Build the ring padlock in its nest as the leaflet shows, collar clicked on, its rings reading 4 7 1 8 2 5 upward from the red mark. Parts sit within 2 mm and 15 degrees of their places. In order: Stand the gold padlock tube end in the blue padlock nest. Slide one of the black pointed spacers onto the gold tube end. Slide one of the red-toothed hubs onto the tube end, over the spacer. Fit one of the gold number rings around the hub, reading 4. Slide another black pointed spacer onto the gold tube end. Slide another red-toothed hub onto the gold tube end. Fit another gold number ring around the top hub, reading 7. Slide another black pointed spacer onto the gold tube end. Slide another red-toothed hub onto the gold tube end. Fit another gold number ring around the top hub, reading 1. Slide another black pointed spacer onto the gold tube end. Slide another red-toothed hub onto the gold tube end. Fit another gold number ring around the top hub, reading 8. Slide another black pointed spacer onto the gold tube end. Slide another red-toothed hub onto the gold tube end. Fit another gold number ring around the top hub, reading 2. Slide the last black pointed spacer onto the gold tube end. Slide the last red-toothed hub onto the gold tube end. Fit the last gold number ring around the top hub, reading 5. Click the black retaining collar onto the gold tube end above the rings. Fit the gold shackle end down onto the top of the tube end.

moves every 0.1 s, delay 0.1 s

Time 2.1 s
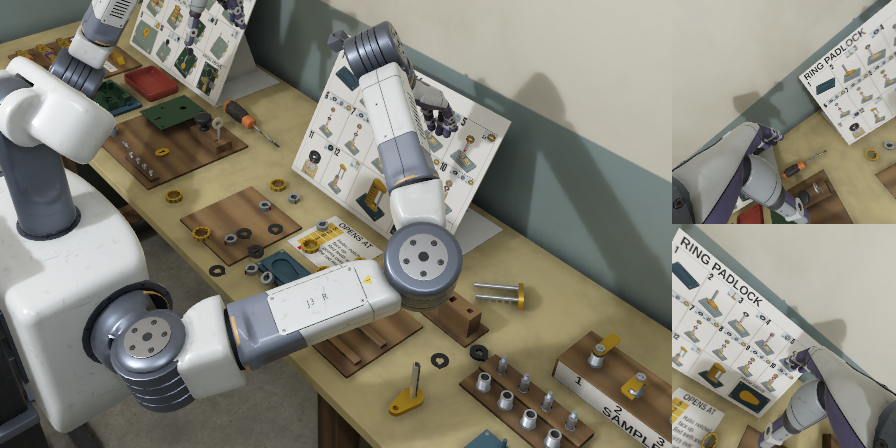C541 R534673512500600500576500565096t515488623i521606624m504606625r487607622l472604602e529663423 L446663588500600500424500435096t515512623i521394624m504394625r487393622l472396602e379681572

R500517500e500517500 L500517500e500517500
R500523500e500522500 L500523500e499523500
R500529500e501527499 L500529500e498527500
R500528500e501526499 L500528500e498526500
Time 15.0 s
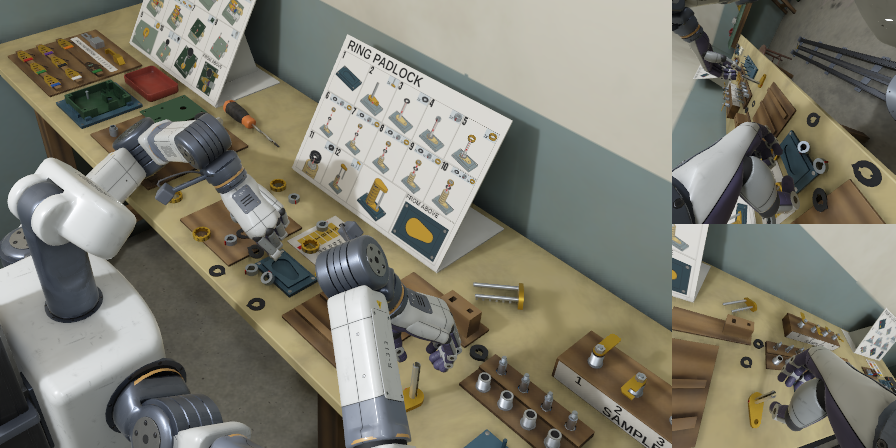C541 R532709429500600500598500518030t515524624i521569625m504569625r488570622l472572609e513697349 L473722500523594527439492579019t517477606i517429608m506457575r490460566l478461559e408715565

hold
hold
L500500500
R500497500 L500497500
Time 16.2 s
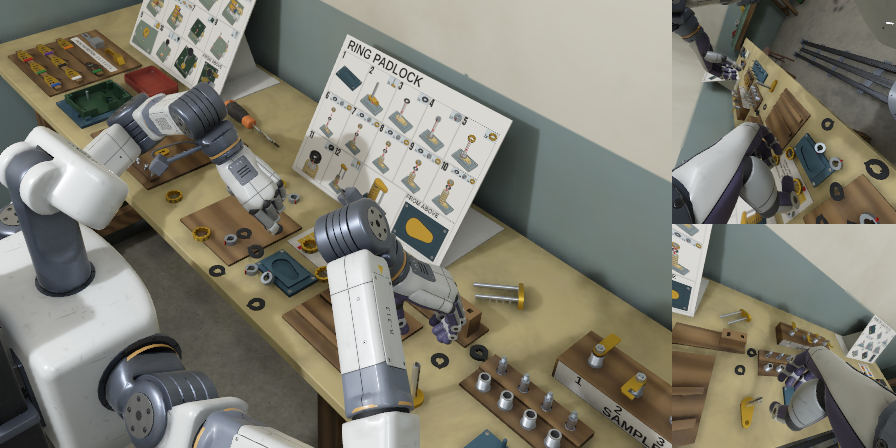C541 R532693429500600500598500518030t515524624i521569625m504569625r488570622l472572609e514682350 L472706500523594527439492579019t517477606i517429608m506457575r490460566l478461559e408699565

R500479500e500478500 L500479500e500479500
R500479500e500478499 L500479500e500478500
R500482500e500480498 L500482500e499480501
Re500488498 L500491500e498488501
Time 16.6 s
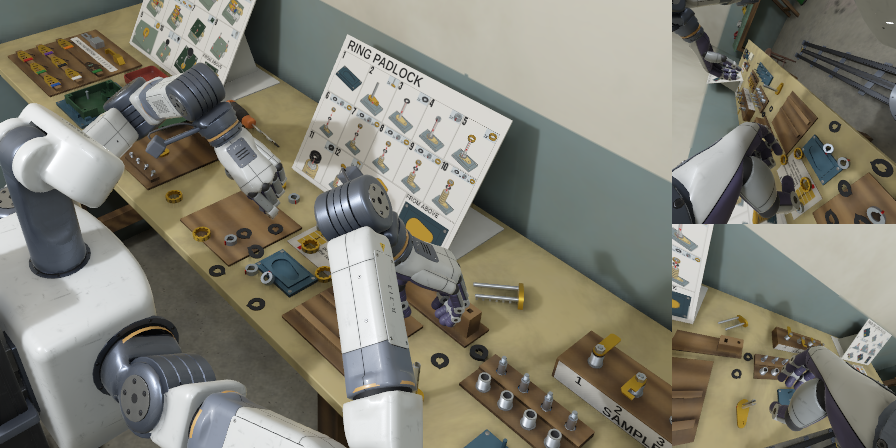C541 R532685429500600500598500518030t515524624i521569625m504569625r488570622l472572609e513673350 L472698500523594527439492579019t517477606i517429608m506457575r490460566l478461559e408691565

hold
R500501500
hold
hold
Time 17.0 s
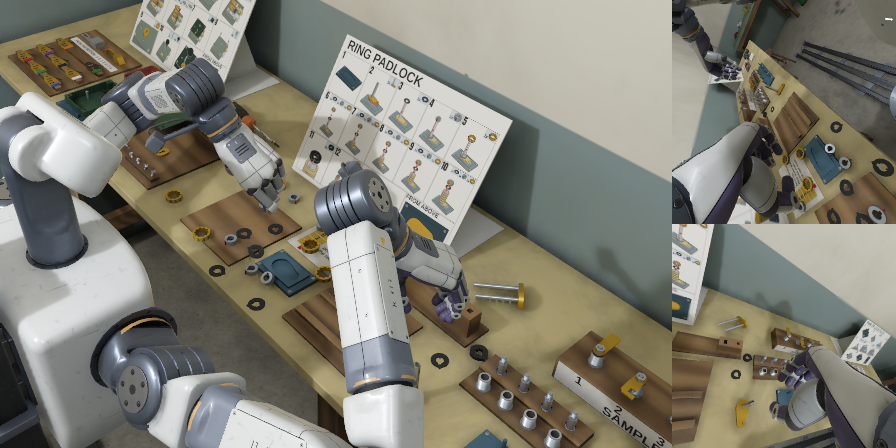C541 R532684429500600500598500518030t515524624i521569625m504569625r488570622l472572609e513672350 L472697501523594527439492579019t517477606i517429608m506457575r490460566l478461559e408690566

hold
R500511500 L501509497500502500500
R500524500 L502520494501504501500
R500537499 L503531491501506501500
R501540499 L503536489501507501500
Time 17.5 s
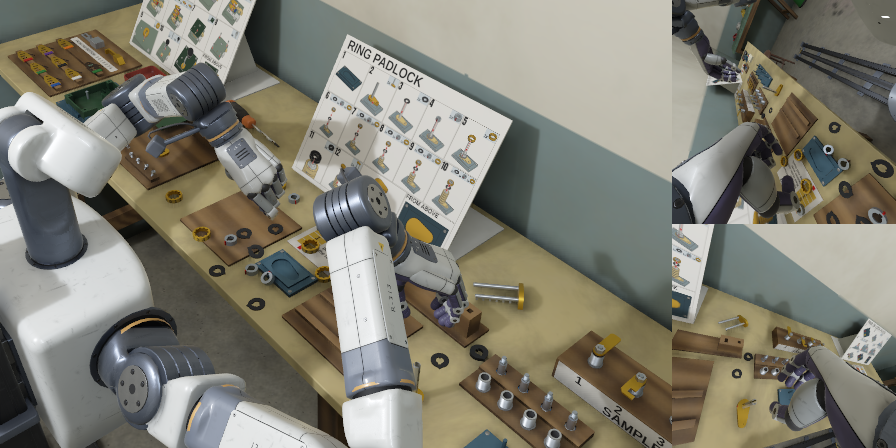C541 R532690429500600500598500518030t515524624i521569625m504569625r488570622l472572609e513676348 L473702499523594527442491581019t517477606i517429608m506457575r490460566l478461559e409694565

R500540499 L503543488501508501500
R500535500 L503546488502509501500
R500528499 L503544490502508501500
R500521500 L502538492501506501500
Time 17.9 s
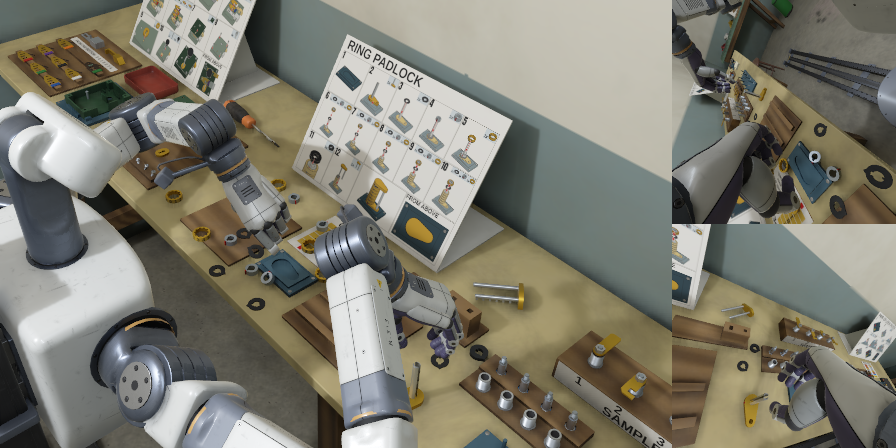C541 R532704429500600500598500518030t515524624i521569625m504569625r488570622l472572609e512682345 L474717495524593526450489586019t517477606i517429608m506457575r490460566l478461559e410701565

R500511500 L501530495500503500500
L500523497
L500513499
hold
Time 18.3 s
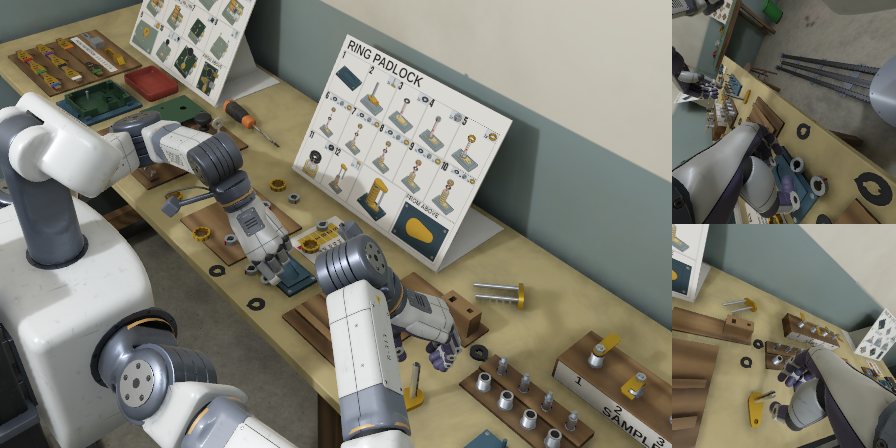C541 R532709429500600500598500518030t515524624i521569625m504569625r488570622l472572609e512684344 L475730493525593526455488588019t517477606i517429608m506457575r490460566l478461559e409710564

hold
hold
hold
L500502501
L499504502
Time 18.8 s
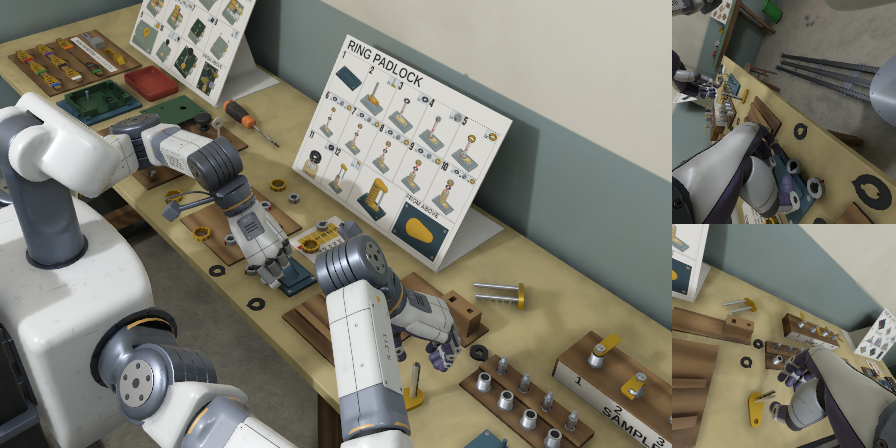C541 R532709429500600500598500518030t515524624i521569625m504569625r488570622l472572609e512684344 L475731493525593526455488588019t517477606i517429608m506457575r490460566l478461559e408710564

L499506502
L499506502501500499500
L499506501
L499506500
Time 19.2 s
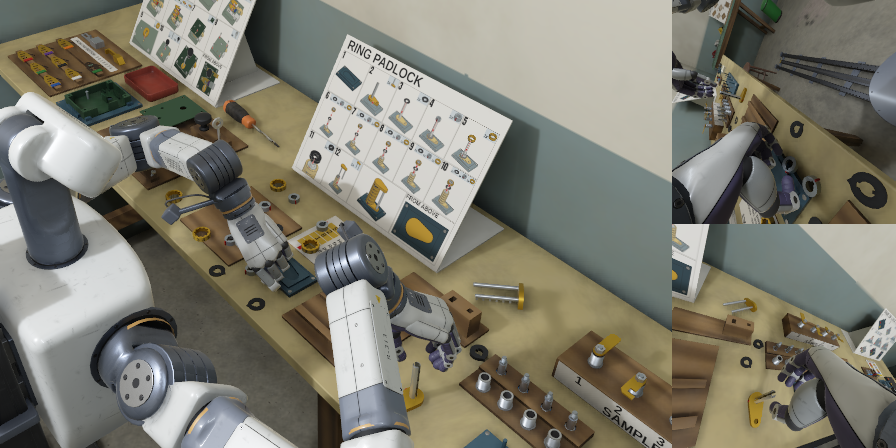C541 R532709429500600500598500518030t515524624i521569625m504569625r488570622l472572609e512684344 L474733493526593527455487588019t517477606i517429608m506457575r490460566l478461559e407712564

L500506500
L500506500
L500505500
L500504500
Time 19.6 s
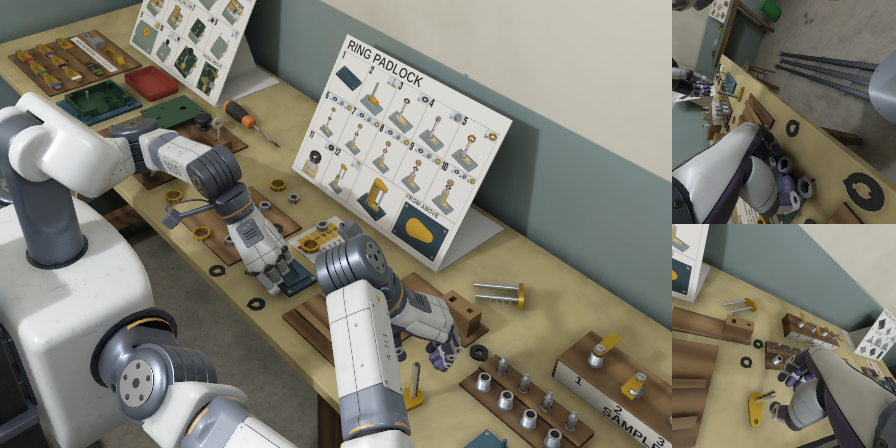C541 R532709429500600500598500518030t515524624i521569625m504569625r488570622l472572609e512684344 L474736493526593527455487588019t517477606i517429608m506457575r490460566l478461559e406713564

hold
hold
L500500500
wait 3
L500502500
L500503500
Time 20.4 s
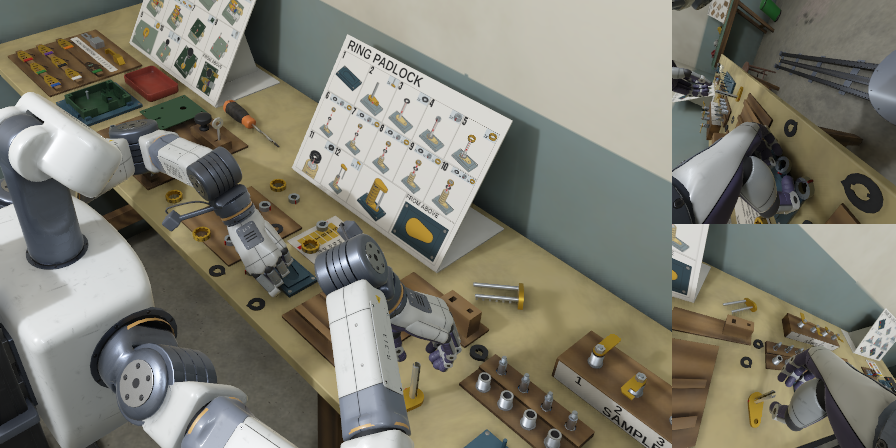C541 R532709429500600500598500518030t515524624i521569625m504569625r488570622l472572609e512684344 L474736493526593527455487588019t517477606i517429608m506457575r490460566l478461559e406713564

L500503500
L500502500
L500500500
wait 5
Lt501495500i501505500
hold
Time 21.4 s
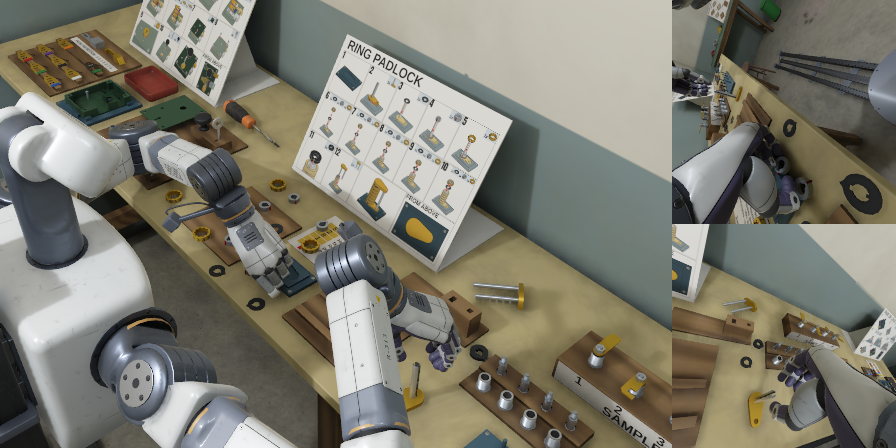C541 R532709429500600500598500518030t515524624i521569625m504569625r488570622l472572609e512684344 L474737493526593527455487588019t517477606i517429608m506457575r490460566l478461559e406714564

Li501505500
Lt500498500i500505500
Li500505500
Lt500498500i501505500
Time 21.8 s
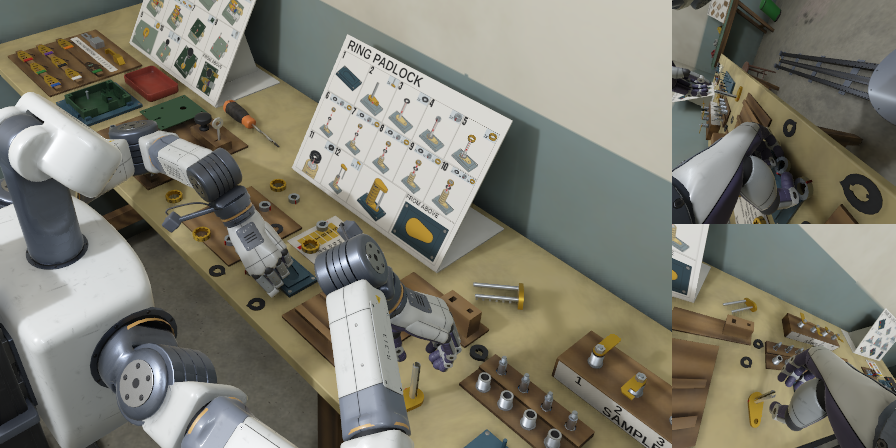C541 R532709429500600500598500518030t515524624i521569625m504569625r488570622l472572609e512684344 L474737493526593527455487588011t518472606i518436608m506457575r490460566l478461559e406714564

Lt499501500i500501499m500500499
L501500500t500498499i501503498m500500498r500500498l501500499
Lt500497498m500500497r500500497l501500497
Lm500500497
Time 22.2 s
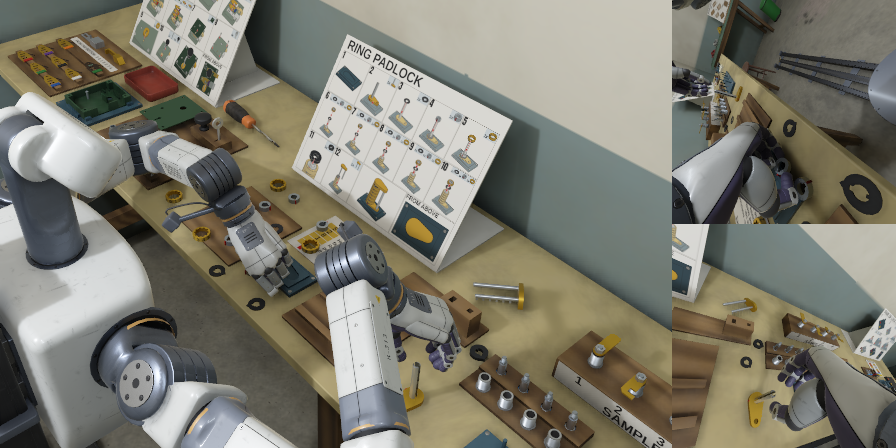C541 R532709429500600500598500518030t515524624i521569625m504569625r488570622l472572609e512684344 L474737493526593527455487588010t517472606i518437608m506456573r490460565l479461559e406714564

L500496500t500496499i500505498m500500497r500500497l501500497
L499489501i500506498m500500497r500500497
L498482504500498500500m500500497l501499498
L495480509499496501500m500500497r500500497l500500498
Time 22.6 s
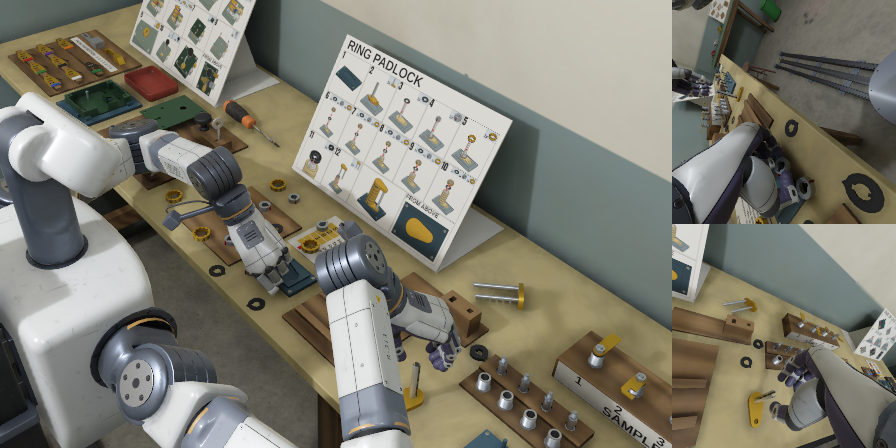C541 R532709429500600500598500518030t515524624i521569625m504569625r488570622l472572609e512684344 L474734494526593527455487588009t518470606i518437608m506456569r490460561l479461555e406712564

L494482514498490502500
L492487518496482504500m500500497r500499497l500500498
L490488523495474504500
L486486531493468505500m500500497r500499498l500499498
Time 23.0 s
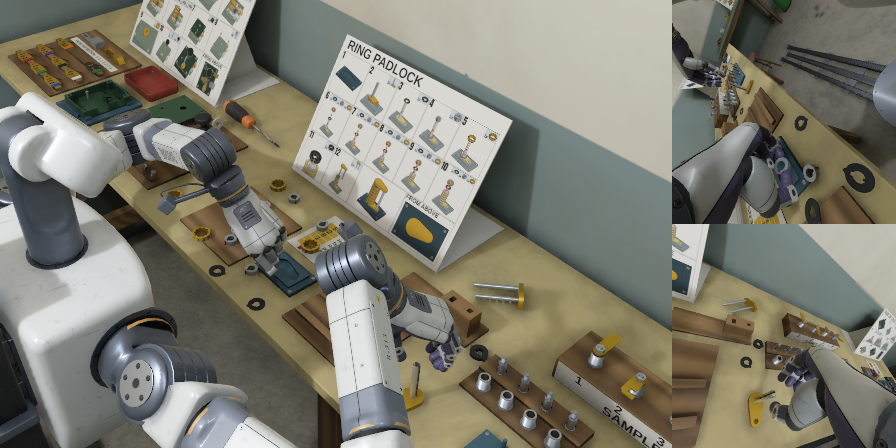C541 R532709429500600500598500518030t515524624i521569625m504569625r488570622l472572609e512684344 L471728499518595527441489580009t518470607i518437608m506456566r490460558l479460553e402708567

L482483539491463505500
L480482545490459504500
L479482546490459503500m500499499r500499499l500499499
L478481547490458501500
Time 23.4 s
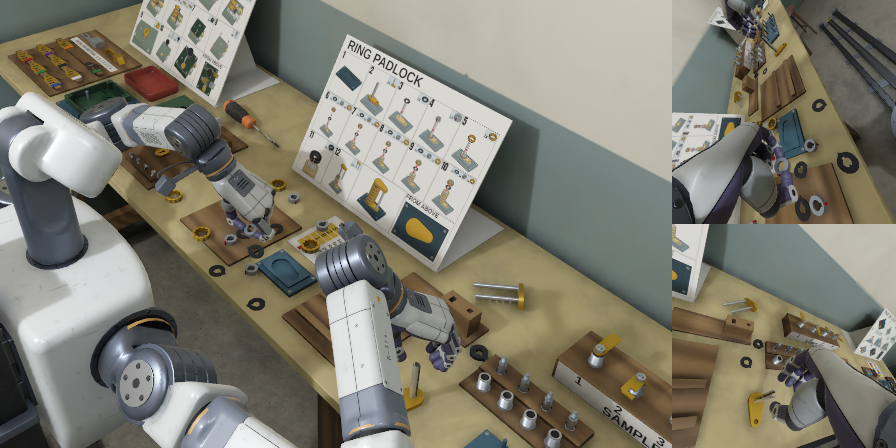C541 R532709429500600501598500518030t515524624i521569625m504569625r488570622l472572609e512684344 L464722514501598520410492542009t518470607i518437608m506456564r490459557l478460551e387704571

L478481547489458500500
L477481546489458498500r499498499l500499500
L477481547490458497500
L476481547491458495500
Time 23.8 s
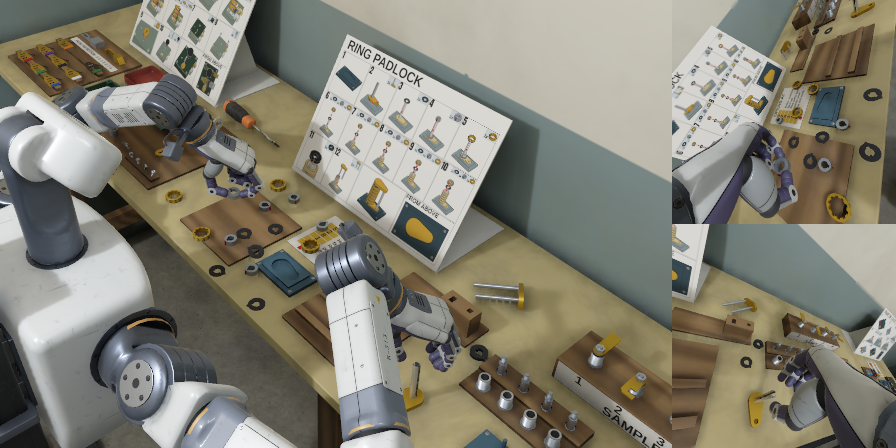C541 R532709429500600501598500518030t515524624i521569625m504569625r488570622l472572609e512684344 L454714532495600502401496487009t518470607i518437608m506455563r490457556l478458551e369700571

L477482543492460494500
L479484539493463494500e466491495
L484488530495468494500e477490495
L489493521496473495500e486494497
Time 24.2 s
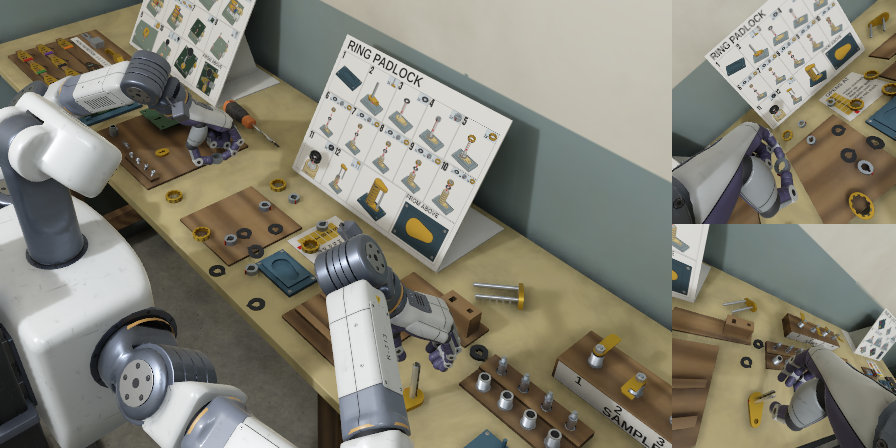C541 R532709429500600501598500518030t515524624i521569625m504569625r488570622l472572609e512684344 L446707548505599491421499439009t518470607i518437608m506455563r490457556l478458551e356696569

L493498513498482496500
L493503513499491498500
L494505512
L496504508
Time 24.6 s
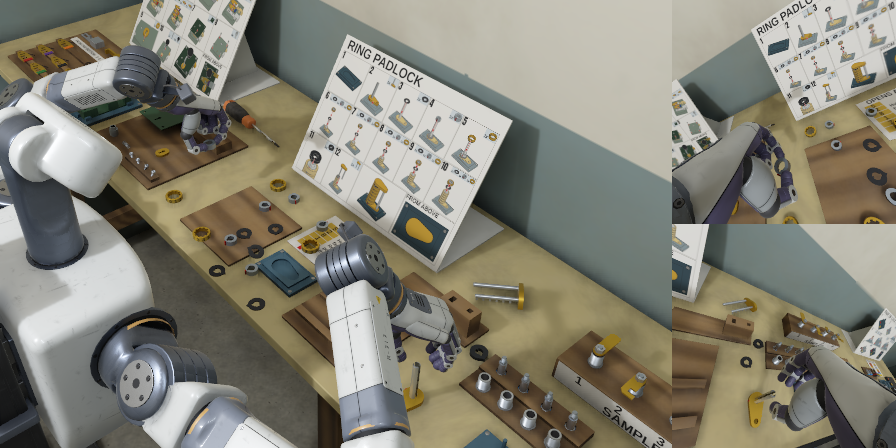C541 R532709429500600500598500518030t515524624i521569625m504569625r488570622l472572609e512684344 L443707554512599490436500423009t518470607i518437608m506455563r490457556l478458551e351696568

L499501502
hold
hold
R499507501
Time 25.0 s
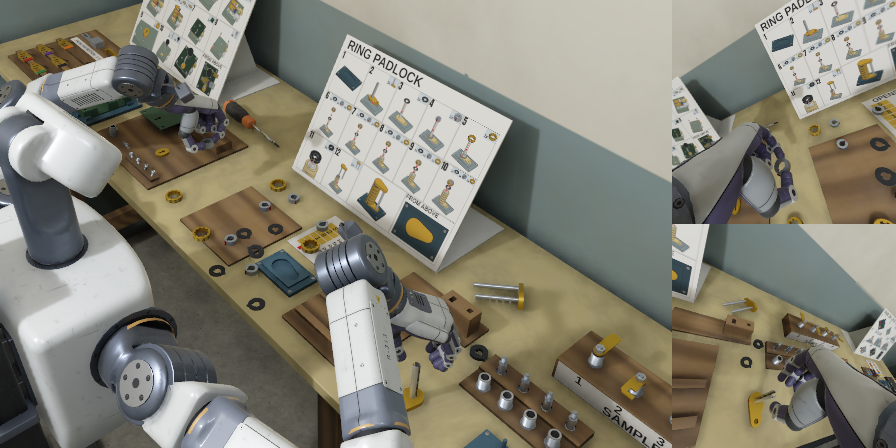C541 R532709429500600500598500518030t515524624i521569625m504569625r488570622l472572609e512684344 L443707555512599490436500423009t518470607i518437608m506455563r490457556l478458551e350696568

R498514501499500500500
R499519501
R500519500 L500500500
R500519500
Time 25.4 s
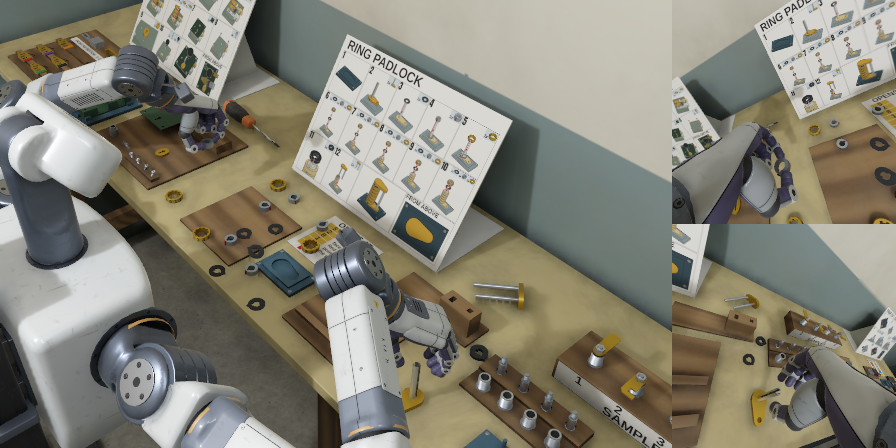C541 R532714429500600500598500518030t515524624i521569625m504569625r488570622l472572609e512686344 L443707555512599490436500423009t518470607i518437608m506455563r490457556l478458551e350696568

R500516499
R500510500
hold
hold
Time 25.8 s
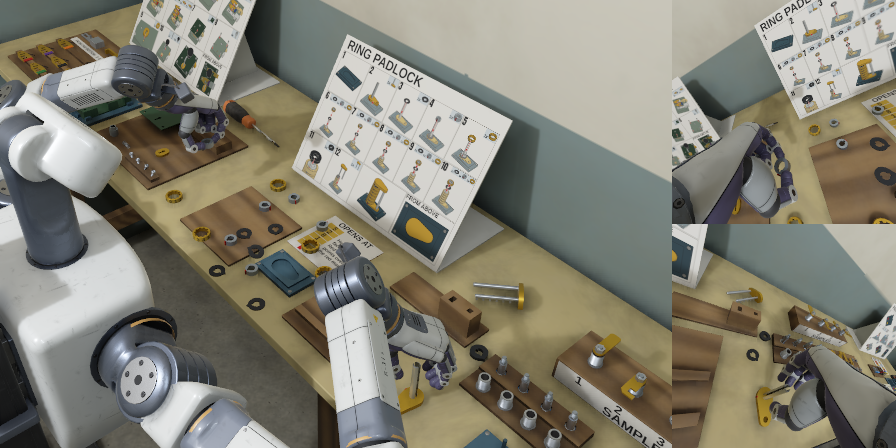C541 R532720429500600500598500518030t515524624i521569625m504569625r488570622l472572609e511688343 L442707555512599490436500423009t518470607i518437608m506455563r490457556l478458551e350696568

hold
Rt500505500i500495500m500495500r500495500l500495500
hold
Ri500494500m500495500r500494500l500495500
Rt500504500i500494500m500495500r500494500l500494500
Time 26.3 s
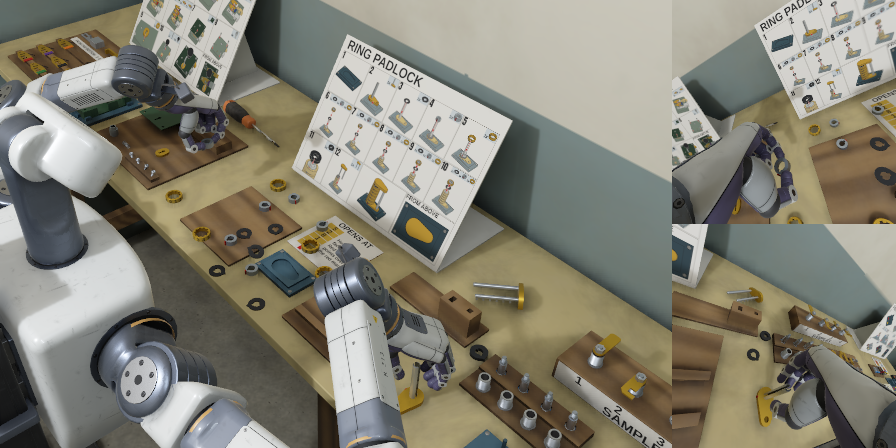C541 R532720429500600500598500518023t515528624i521566626m504566625r488567622l472568610e511688343 L442707555512599490436500423009t518470607i518437608m506455563r490457556l478458551e350696568

Rt500504500i500494500m500495500r500494500l500494500
Rt500504500i500494500m500495500r500494500l500494500
Rt500504500m500495500r500494500l500494500
Rt500504500i500500499m500495500r500494500l500494500
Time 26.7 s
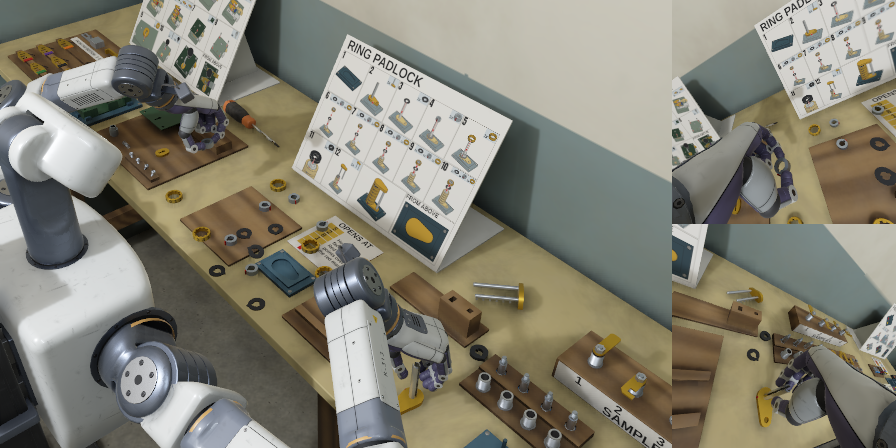C541 R532720429500600500598500518011t515533624i521558626m504559625r488559622l472561610e511688343 L442707555512599490436500423009t518470607i518437608m506455563r490457556l478458551e350696568

Rt500504500m500495500r500494500l500494500
Rt500505500i500502500m500494500r500495500l500495500
Rt500502499i500499500m500499499r500498500l500498500
Rt500506497i500496499m500499498
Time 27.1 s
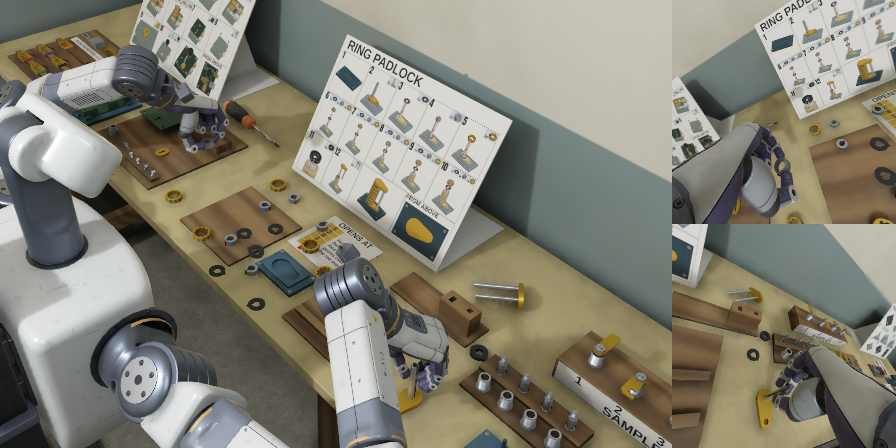C541 R532720429500600500598500518006t515536625i521559625m504554626r487552622l472553610e511688343 L442707555512599490436500423009t518470607i518437608m506455563r490457556l478458551e350696568

R500496500
R500489501t500507498i500496499m500498499
R497482504500499499500
R493480510500497499500
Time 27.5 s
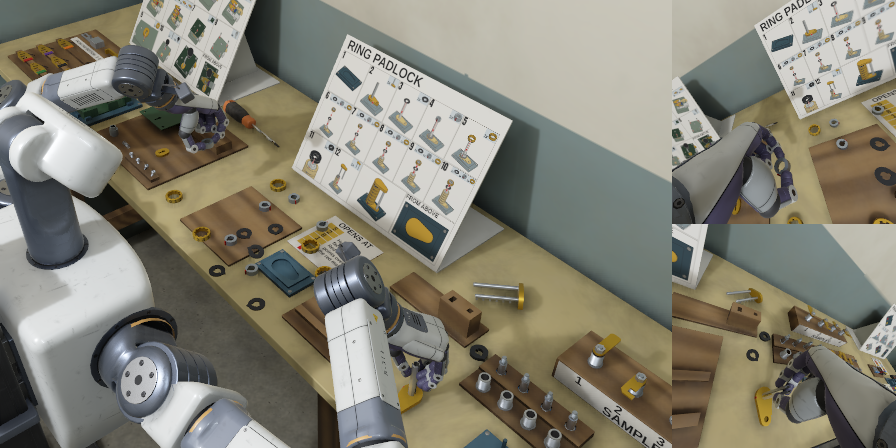C541 R532717429500600500598500518004t515537623i521558625m504555625r488552622l472554610e512686344 L443707555512599490436500423009t518470607i518437608m506455563r490457556l478458551e350696568

R488483516500492499500t500507498i499495499m500497499
R483490522501485500500t501508497i499494498
R476495531501477500500t501509497m501496498
R469497541501471500500i500494498e510480517
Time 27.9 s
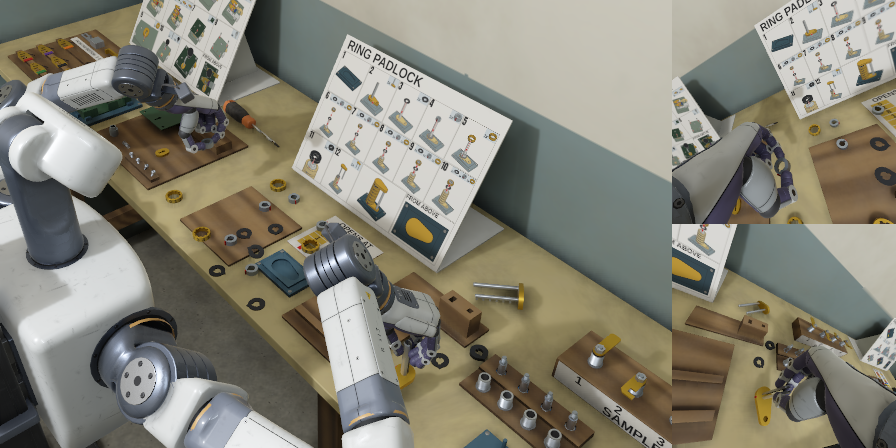C541 R527712436501600500595499532003t516538623i521557625m503555625r488552622l472554610e515681348 L442707555512599490436500423009t518470607i518437608m506455563r490457556l478458551e350696568

R463496549502468499500t500510497i500493498m501495498r500499500l500499500e512474524
R460496553502466499500e513472530
R459496554502465500500
R460496554502465501500
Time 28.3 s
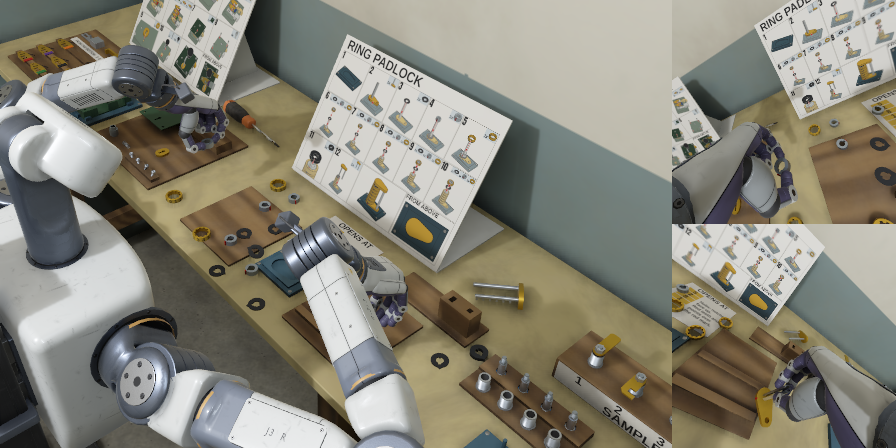C541 R512711455502600502572497569003t516538624i522557625m504555625r487551622l472553610e520671360 L442707555512599490436500423009t518470607i518437608m506455563r490457556l478458551e350696568

R459496555503465501500
R459496555503465501500e513481547
R460496554503466501500e511484549
R460495553503466501500e510488552
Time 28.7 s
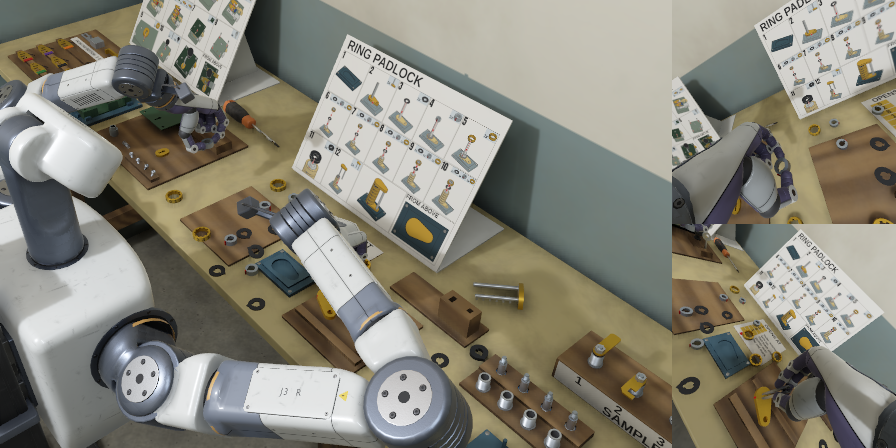C541 R498709474500600505539496592002t516538624i522556625m504555625r488551622l472553610e524665373 L443707555512599490436500423009t518470607i518437608m506455563r490457556l478458551e350696568

R464496549503468501500e509495550
R470497541503471502500e507500544
R478500532502477502500
R483504523502484501500
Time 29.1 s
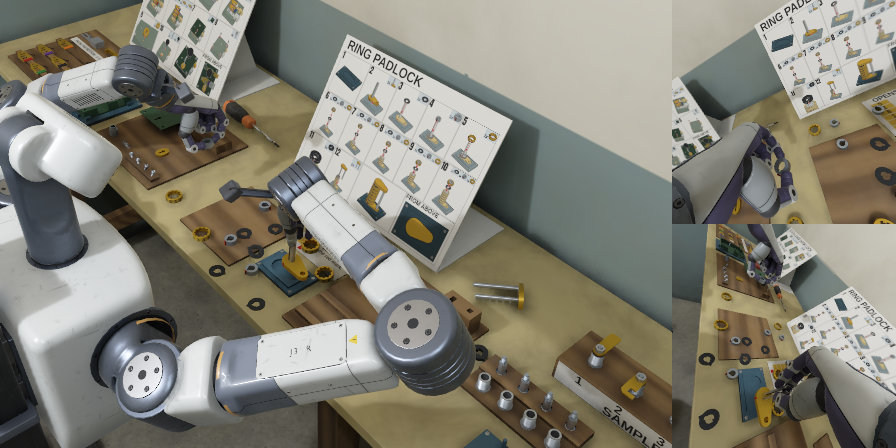C541 R483708495496600506493493600002t516538624i522556625m504555625r488551622l472553610e528662396 L442707555512599490436500423009t518470607i518437608m506455563r490457556l478458551e350696568

R488510516501491500500
R493516510
R497515505
R499509501
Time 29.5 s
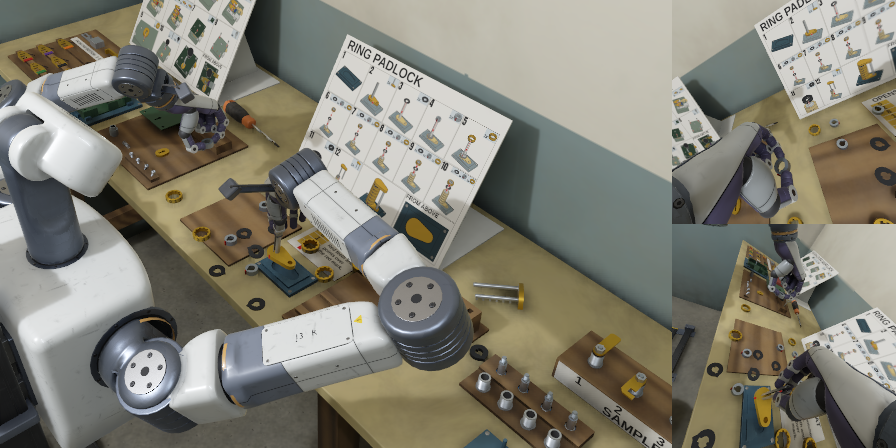C541 R479713501495600506482493598002t516538624i522556625m504555625r488551622l472553610e529664403 L442707555512599490436500423009t518470607i518437608m506455563r490457556l478458551e350696568

hold
hold
hold
hold
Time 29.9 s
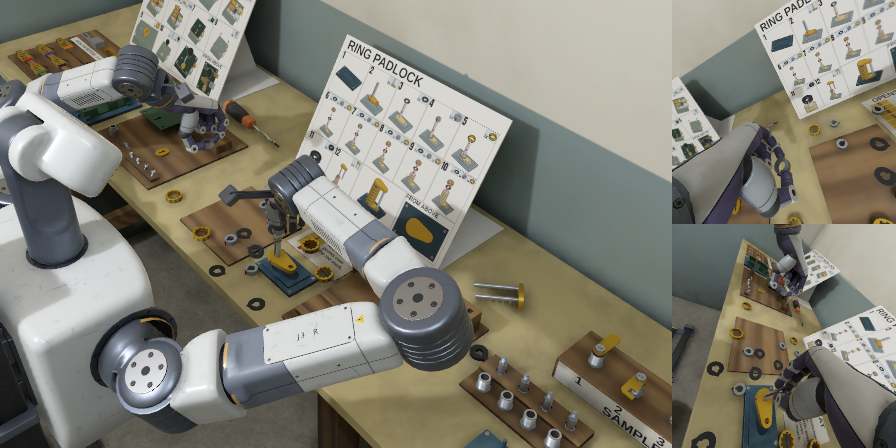C541 R478714501495600507482492598002t516538624i522556625m504555625r488551622l472553610e529664403 L442707555512599490436500423009t518470607i518437608m506455563r490457556l478458551e350696568

R501501499503504500500
R502503498505509500500
R502505498504508500500
R501505498
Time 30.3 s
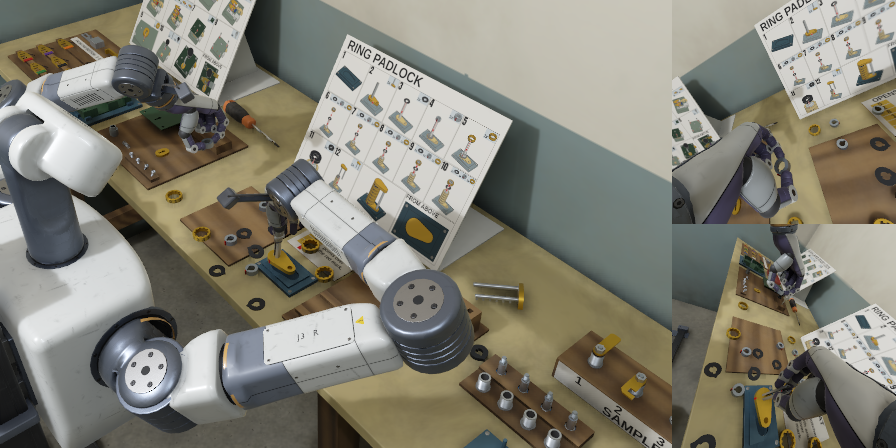C541 R479715500495599511489488599002t516538624i522556625m504555625r488551622l472553610e529664401 L442707555512599490436500423009t518470607i518437608m506455563r490457556l478458551e350696568

R502503498e499499497
R503502496
R503500496
R503500496499500499500
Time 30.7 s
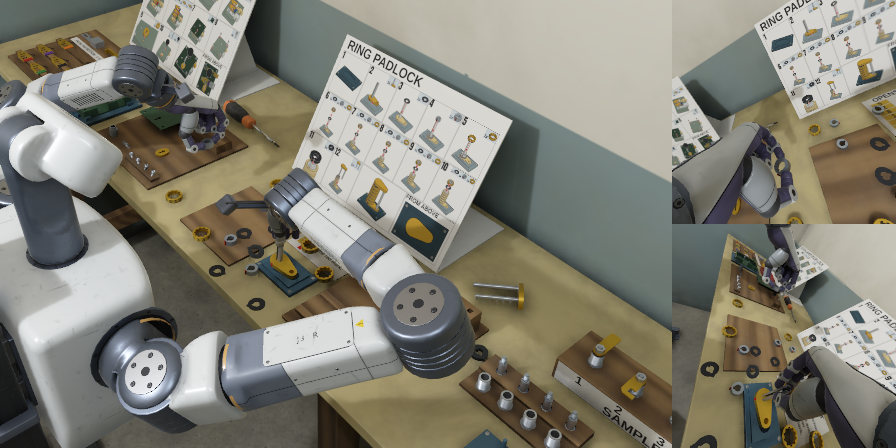C541 R480716499496599512490488599002t516538624i522556625m504555625r488551622l472553610e529665399 L442707555512599490436500423009t518470607i518437608m506455563r490457556l478458551e350696568

R501501500497500498500t501510497i499493497m500496498
R499502503495500496500
R496503505494500495500
R495503504494500495500
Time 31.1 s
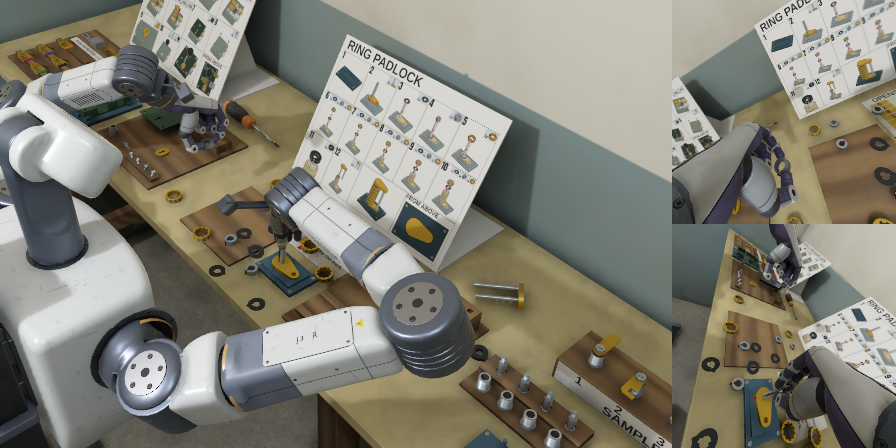C541 R480717499498600508490491599002t516538624i521556625m504555625r488551622l472553610e529663401 L443707555512599490436500423009t518470607i518437608m506455563r490457556l478458551e350696568

R497503503
hold
hold
hold
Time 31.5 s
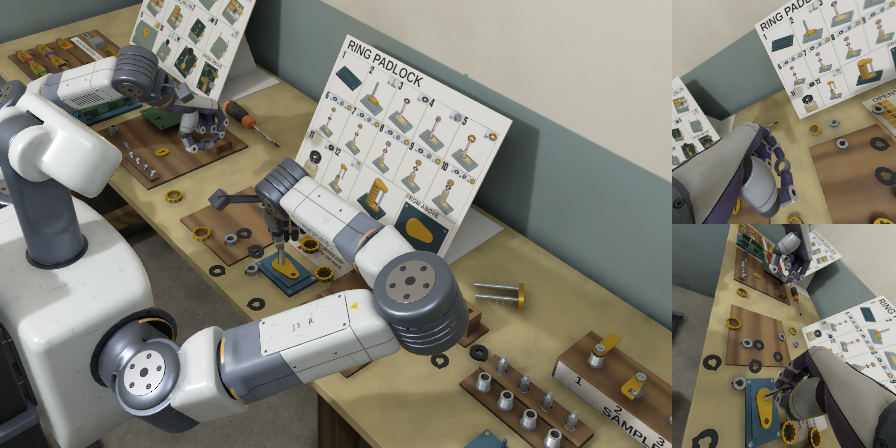C541 R479718500502600503490497599002t516538624i521556625m504555625r488551622l472553610e528661406 L442707555512599490436500423009t518470607i518437608m506455563r490457556l478458551e350696568

hold
R500501500t501507498i499494498m500497499
Rt500502499i500498499m500499499
Rt500499500i500501500m500501500r500501500l500501500
R500500500t500497500i500503500m500503500r500504500l500504500
Rt500495500i500505500m500505500r500506500l500506500
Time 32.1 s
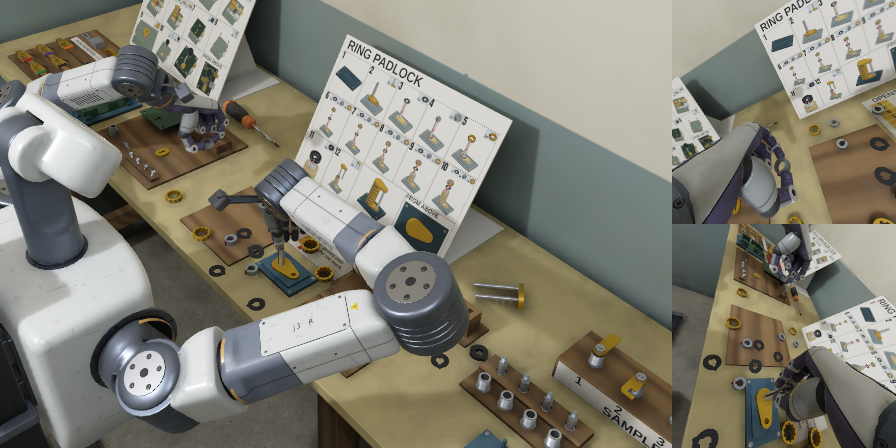C541 R479718500502600503490497599006t516536624i521558625m504556625r488552622l472554610e528661406 L442707555512599490436500423009t518470607i518437608m506455563r490457556l478458551e350696568

Rt500483500i500518500m500515500r500518500l500518500
Rm500516500r500522500l500517500
Rt499489500i500510500m500513500r500516500l500512500
Rl501508499
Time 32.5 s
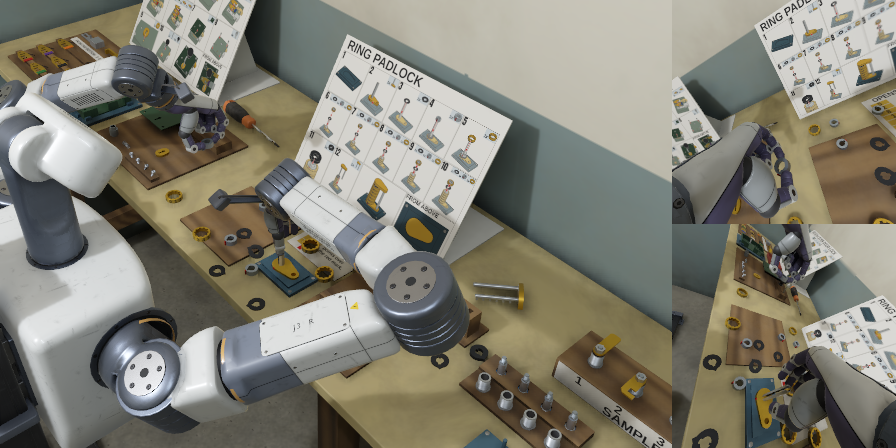C541 R479718500502600503490497599038t516521624i522575625m504573625r487573622l472572610e528661406 L442707555512599490436500423009t518470607i518437608m506455563r490457556l478458551e350696568

hold
Rt500499500
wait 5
R500498500
R500490500
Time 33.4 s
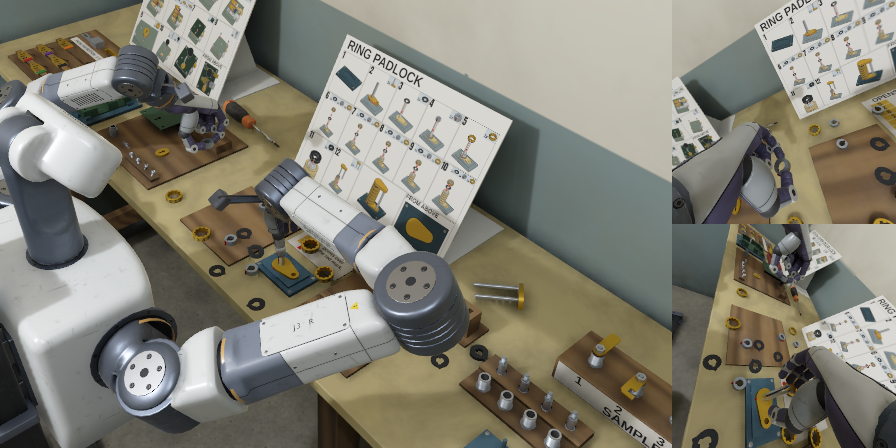C541 R479718500502600503490497599040t515519624i521574625m504575625r487575622l473577609e528661406 L442707555512599490436500423009t518470607i518437608m506455563r490457556l478458551e350696568

R500481500
R500473500
R500472500e494487496
R500481500
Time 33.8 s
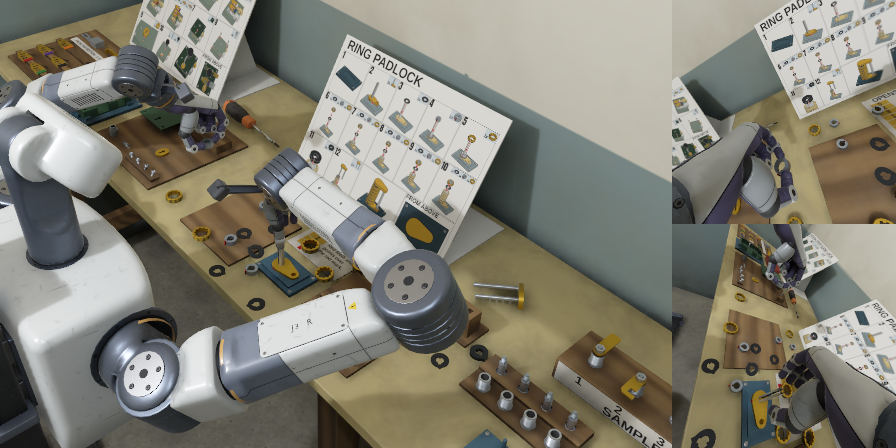C541 R479711500502600503490497599040t515519624i521574625m504575625r487575622l473577609e527659405 L442707555512599490436500423009t518470607i518437608m506455563r490457556l478458551e350696568

R500492500
R500499500
hold
hold
